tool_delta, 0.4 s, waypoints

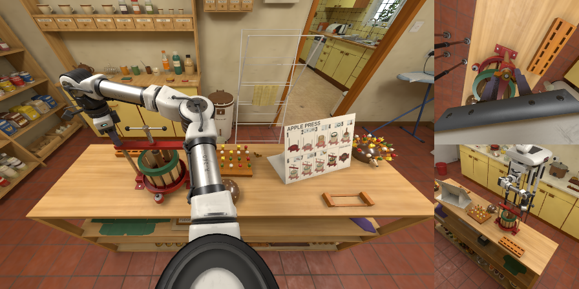R -398 386 427, 0 100 0, -57 0 82, 34. Base. Head 0 44. Camera 667, 0 69 72, 100 0 0

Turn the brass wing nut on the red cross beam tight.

R500500499500500601499 B500500500 E498500
